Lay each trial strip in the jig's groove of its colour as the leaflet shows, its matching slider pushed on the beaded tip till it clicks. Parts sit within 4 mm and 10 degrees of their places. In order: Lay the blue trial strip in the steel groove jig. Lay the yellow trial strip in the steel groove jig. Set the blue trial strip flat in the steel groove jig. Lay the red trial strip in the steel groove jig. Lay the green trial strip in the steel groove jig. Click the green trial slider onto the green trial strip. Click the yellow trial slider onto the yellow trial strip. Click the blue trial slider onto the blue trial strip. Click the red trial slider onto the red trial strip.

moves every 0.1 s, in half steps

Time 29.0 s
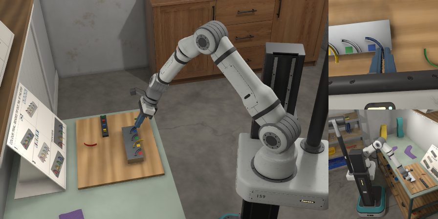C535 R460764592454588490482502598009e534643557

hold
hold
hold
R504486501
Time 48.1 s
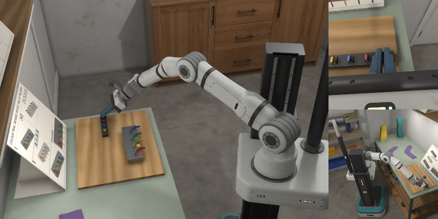C535 R417765617424563484481501598004e520680573

R523468487501498502500
R547464471499498503500
R576466455496498501500
R594476444496498501500
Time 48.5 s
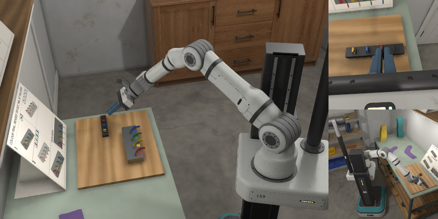C535 R429758610423562483480502598004e525666570

R602486437
R605494434497500499500
R605500432497502499500
R603504433
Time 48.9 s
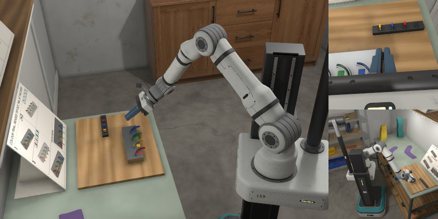C535 R451757596423561484481503598004e535649565

R600510431501502497500
R593518434503502497500
R568528443503500497500
R539532457501498497500
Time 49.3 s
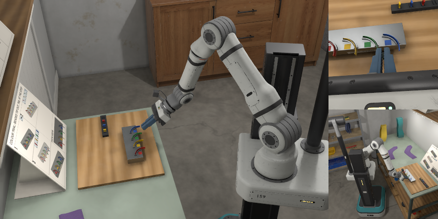C535 R468761583423563486482501598004e541641561

R516524476
hold
R502500499
hold
hold
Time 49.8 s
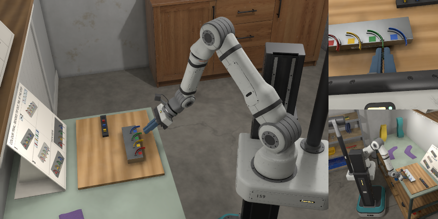C535 R469763581424563485482501598004e540641561

hold
R491500499500498500500
R482500495500496500500
R480500496
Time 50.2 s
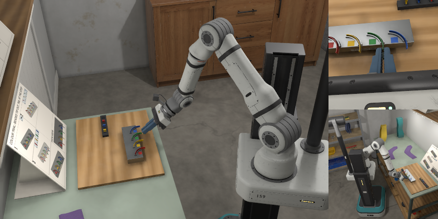C535 R466763580424563484480501598004e539642561

R484500496
R489500497
R489500497
R489500497
